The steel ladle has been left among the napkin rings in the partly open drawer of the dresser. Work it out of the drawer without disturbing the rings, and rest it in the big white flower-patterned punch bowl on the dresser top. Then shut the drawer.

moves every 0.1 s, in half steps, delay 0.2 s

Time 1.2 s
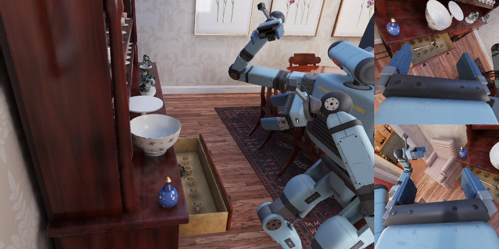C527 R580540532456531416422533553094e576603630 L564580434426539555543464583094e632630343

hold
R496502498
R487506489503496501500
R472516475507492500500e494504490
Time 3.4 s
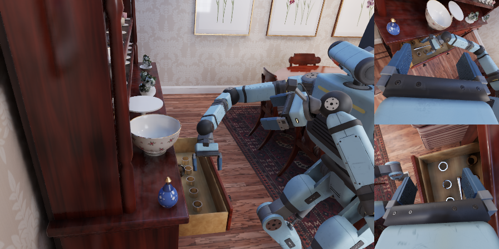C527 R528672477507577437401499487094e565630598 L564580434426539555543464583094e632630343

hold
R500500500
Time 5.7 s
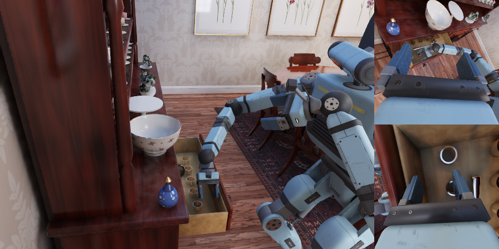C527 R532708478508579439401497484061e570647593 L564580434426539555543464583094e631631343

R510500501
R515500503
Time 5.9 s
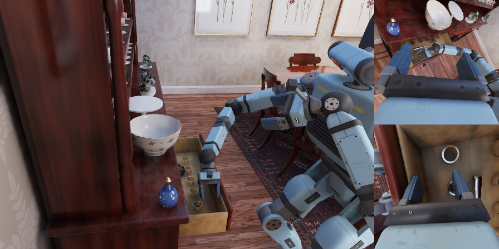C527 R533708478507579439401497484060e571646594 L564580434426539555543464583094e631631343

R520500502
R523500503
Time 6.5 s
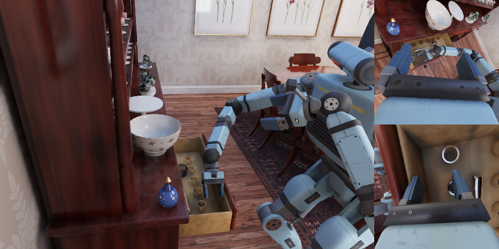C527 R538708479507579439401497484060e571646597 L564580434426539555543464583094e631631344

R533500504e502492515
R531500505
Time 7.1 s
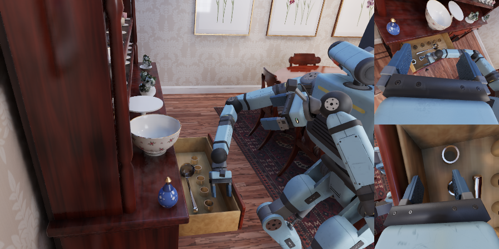C527 R547708480507579439401497484060e572645601 L564580434426539555543464583094e632630343

hold
hold
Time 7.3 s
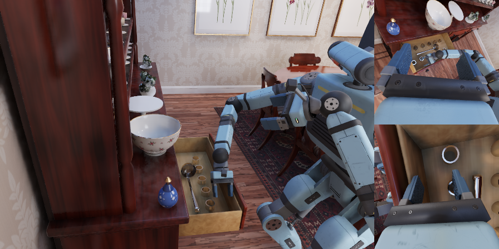C527 R548708481507579439401497484060e572645601 L564580434426539555543464583094e632630343

R489500497499500498497
R474500495500500500492
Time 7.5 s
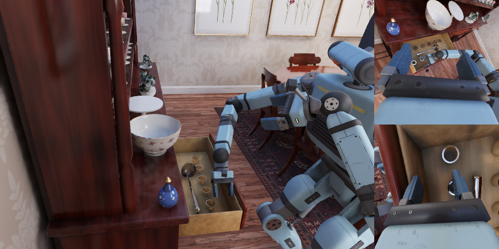C527 R549708481507579439401497484060e572645602 L564580434426539555543464583094e632630343

R451500491
R435498487500500500485
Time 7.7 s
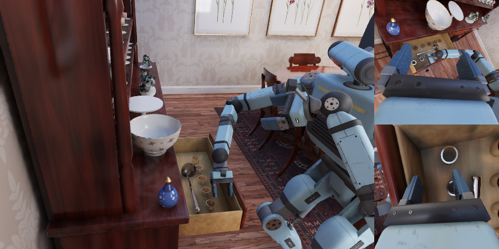C527 R548708480508579439401497484061e572646601 L564580434426539555543464583094e632630343

R427498487
R426498488500502500496
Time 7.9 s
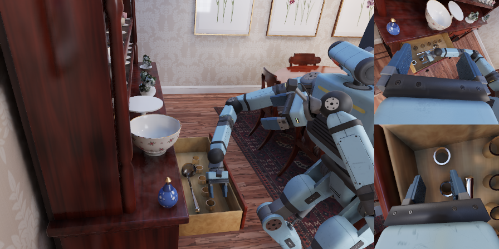C527 R543708480508579439401497484052e572646599 L564580434426539555543464583094e632630343

R434498490
R448500491
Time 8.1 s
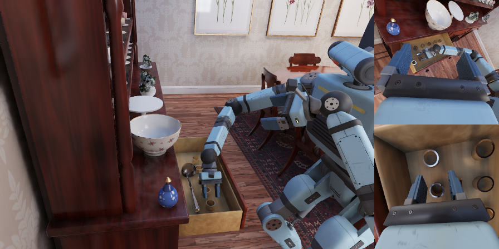C527 R533708478508579439401498484042e571646595 L564580434426539555543464583094e632630343

R465500492
R479500496
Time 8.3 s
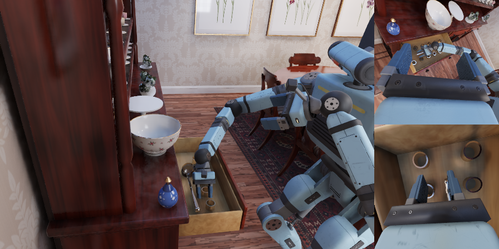C527 R526707477508579439401498484042e570646591 L564580434426539555543464583094e632630343

hold
hold
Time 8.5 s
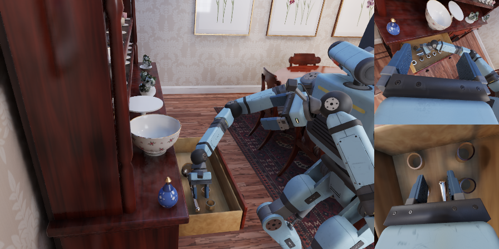C527 R523708476508579439401498485042e569646588 L564580434426539555543464583094e632630343

hold
R498518501
R496540500
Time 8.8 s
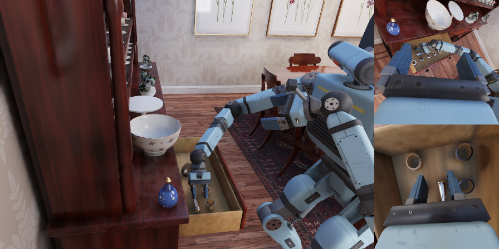C527 R522707476508579439401497485042e569646587 L564580434426539555543464583094e632630343

R495558499
R493566500
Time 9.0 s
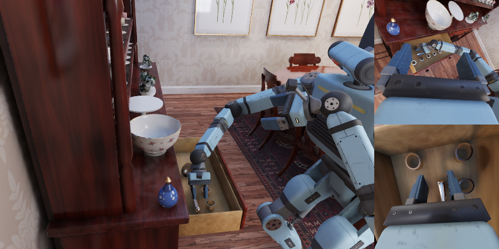C527 R522709476507579439401497485042e569647587 L564580434426539555543464583094e632630343

R497558499
R498544501
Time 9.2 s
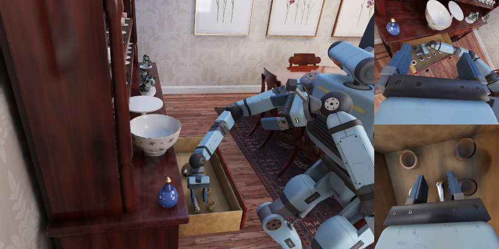C527 R521715476507579439401497485042e570650585 L564580434426539555543464583094e632630343

R499532498
R500524500
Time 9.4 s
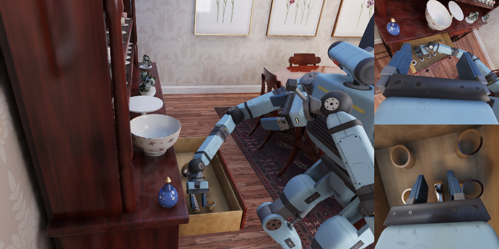C527 R521721476508579439401498485042e572654582 L564580434426539555543464583094e632630343

R500512500
hold
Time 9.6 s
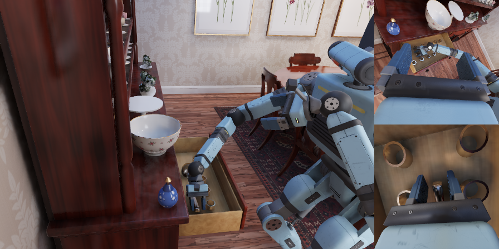C527 R521726476508579439401498485042e573655580 L564580434426539555543464583094e632630343

hold
R500500500500500500460
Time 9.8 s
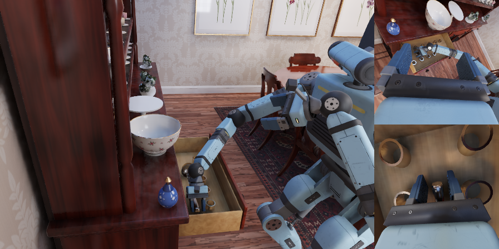C527 R521727476508579439401497485042e573656580 L564580434426539555543464583094e632630343

hold
hold
hold
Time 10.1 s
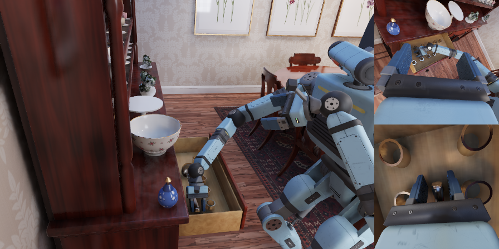C527 R521727476507579439401497485042e573656580 L564580434426539555543464583094e632630343

hold
hold
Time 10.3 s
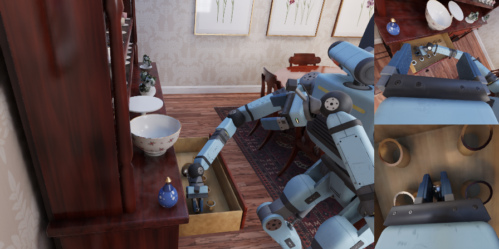C527 R521727476507579439401497485019e573656580 L564580434426539555543464583094e632630343

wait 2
R502478499
R501454497499500503500
R501428502500500504500
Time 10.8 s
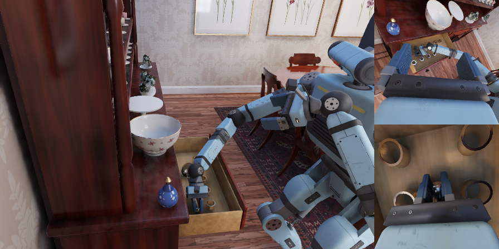C527 R521727476508579439401497485020e573656580 L564580434426539555543464583094e632630343

R502410508500500504500
R502398515
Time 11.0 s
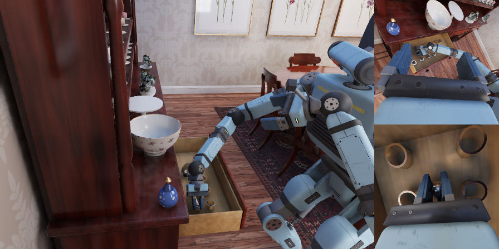C527 R521722476507579438401496485020e572654582 L564580434426539555543464583094e632630343

R502398524499498503500e484442551
R502400536500498504500
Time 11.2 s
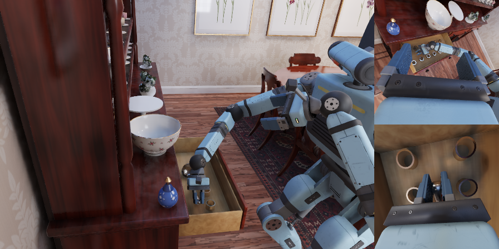C527 R521715476505579439401495485020e570649586 L564580434426539555543464583094e632630343

R500402544500500504500
R499408554499500503500
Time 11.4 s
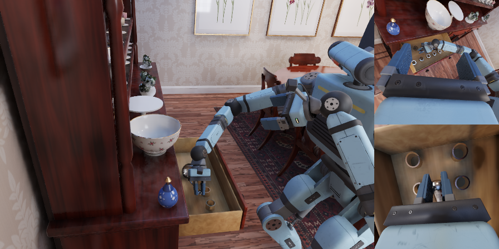C527 R522701479504578438401493485020e568643592 L564580434426539555543464583094e632630343

R497414562
R493422571
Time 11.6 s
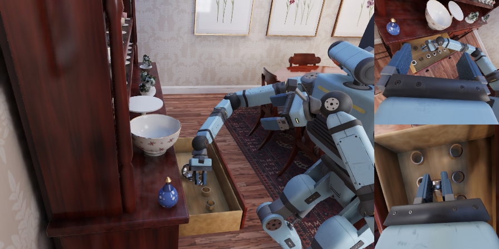C527 R522690484502579438402491485020e568637599 L564580434426539555543464583094e632630343

R492428578
R490436587
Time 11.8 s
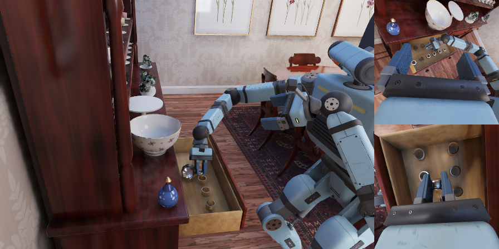C527 R522681490502578438402490485020e569632606 L564580434426539555543464583094e632630343

R488442590
R487438584
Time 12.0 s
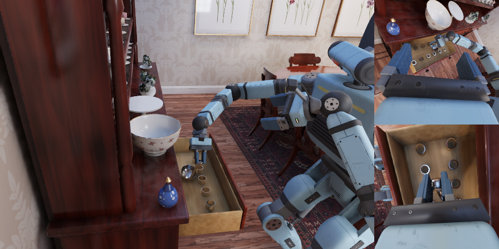C527 R521673499502578438402491485020e571628614 L564580434426539555543464583094e632630343

R490428571
R493410543e509452532
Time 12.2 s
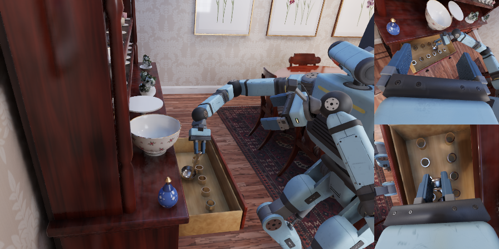C527 R520668506502578438402491485020e574625621 L564580434426539555543464583094e632630343

R498398517
R503392505
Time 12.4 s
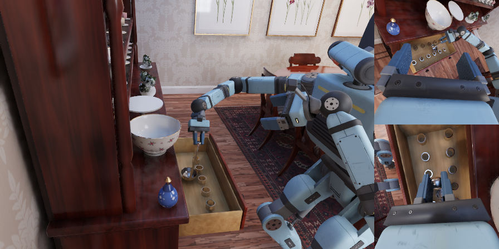C527 R519659517502578438402491485020e577622627 L564580434426539555543464583094e632630343

R505396501501500497500
R508404502
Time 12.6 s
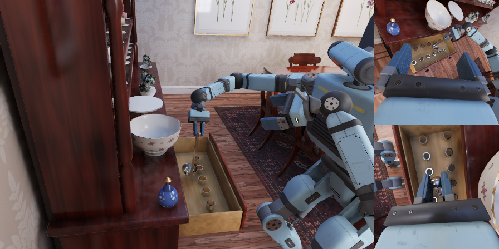C527 R519647519502578438402491485020e576616629 L564580435426539555543464583094e632630343

R507418500501498497500
R504444500
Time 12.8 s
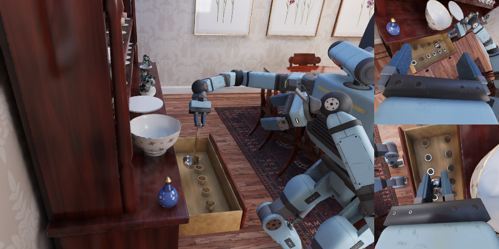C527 R519638520503579438401492485020e576611629 L564580434426539555543464583094e632630343

R502470499
R500486500
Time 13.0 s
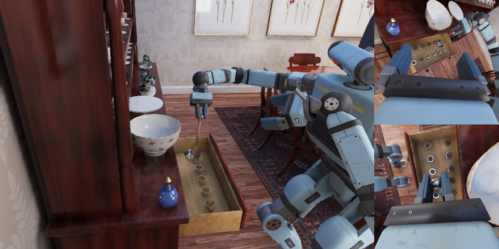C527 R520626520504579439401494485020e575608628 L564580434426539555543464583094e632630343

hold
hold
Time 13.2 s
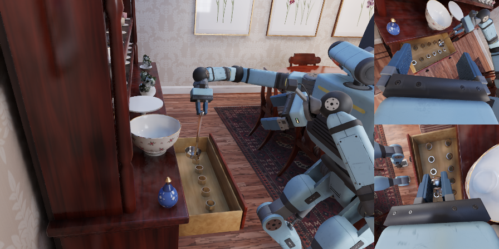C527 R521623520505579439401494484020e575606628 L564580434426539555543464583094e632630343

hold
R501484502
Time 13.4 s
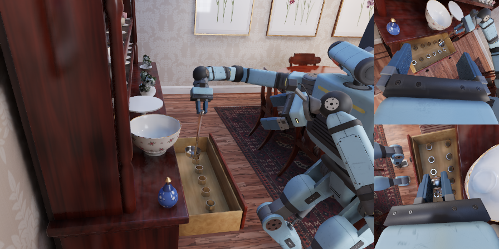C527 R521622520505579438401494484020e575606628 L564580434426539555543464583094e632630343

R501462502
R501440502
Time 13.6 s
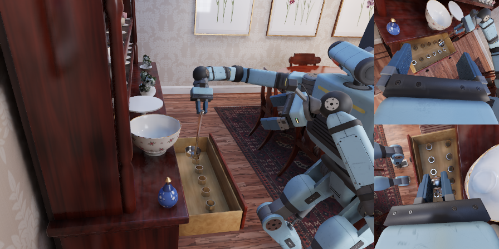C527 R521622520505579438401494484020e575606628 L564580434426539555543464583094e632630343

R503422501499498503500e494464494
R504408500498496504500e496458493
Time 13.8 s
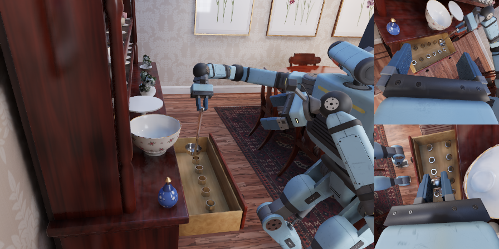C527 R521617520505579439401494484020e575605628 L564580434426539555543464583094e632630343

R504398500e492456486
R503394501498498501500e493454483
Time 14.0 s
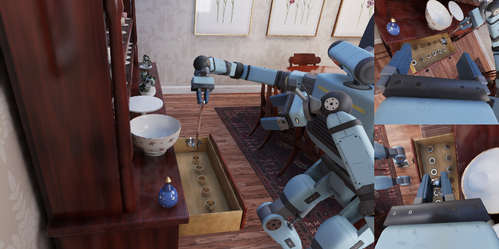C527 R521607520505578438402493483020e574601627 L564580434426539555543464583094e632630343

R500394500499496503500e494450482
R496398500499496503500
